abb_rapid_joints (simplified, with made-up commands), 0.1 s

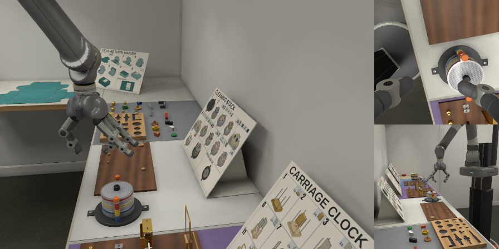R joints -38 18 -54 137 16 41 -10, 412 -72 192, 1 0 -100, 80 -60 1, 61, tips 0 -44 168, 30 123 159, 0 41 169, -30 121 160. Torso joints 875. Base. Camera 188 -901 613, 52 76 -38, 83 -56 2
MoveAbsJ [-38.1,18.0,-53.7,136.6,15.9,40.5,-9.7], v10, fine, tool0;
g_MoveTo 61.2;
Set_thumb [0.0,-44.0,168.3];
Set_index [30.3,122.7,158.8];
Set_middle [0.0,40.5,169.2];
Set_ring [-30.3,121.3,160.0];
Set_torso [874.7];
Set_base [0.0,0.0,0.0];

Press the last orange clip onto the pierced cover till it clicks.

MoveAbsJ [-38.5,18.1,-54.0,136.5,15.2,41.2,-9.4], v20, fine, tool0;
g_MoveTo 60.0;
Set_thumb [0.0,-42.8,166.7];
Set_index [30.3,125.2,156.4];
Set_middle [0.0,40.9,169.2];
Set_ring [-30.3,125.8,155.5];
Set_base [0.1,0.0,0.0];
